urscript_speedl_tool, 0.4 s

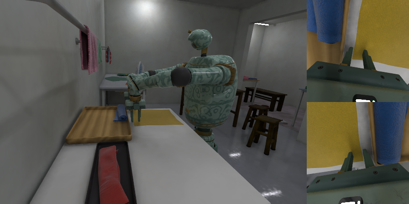R -133 360 1125, 3 100 0, -97 3 -23, 30. L -86 362 911, 3 100 2, 97 -4 23, 30. Base. Camera 386, 1 26 97, 100 -6 0

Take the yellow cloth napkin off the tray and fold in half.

speedl(in_tool([0.001, 0.002, 0.029, 0.00, 0.00, 0.00]), a=5) # right
rq_move(185) # right
speedl(in_tool([0.000, 0.000, 0.028, -0.01, 0.00, 0.00]), a=5) # left
rq_move(185) # left
set_base([0.000, 0.000, 0.000])
